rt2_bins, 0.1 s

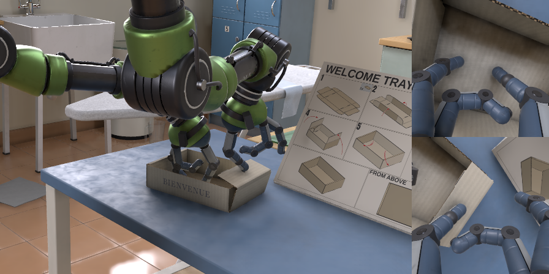R 554 -120 92, 39 -9 -92, 68 -65 35, 28, tips 0 -29 147, 12 55 147, -12 -22 98. L 528 23 19, 24 3 -97, 31 -95 5, 13, tips 0 25 147, 12 -31 148, -12 21 91. Base. Camera -460 -764 504, 76 58 -30, 62 -78 5

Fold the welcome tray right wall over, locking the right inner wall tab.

0 127 131 125 145 132 113 195 128 130 128 128 128 128 128 128 128 128 128 128 128 128 128 207 128 128 128 128 128 128 128 128 128 128 128 128
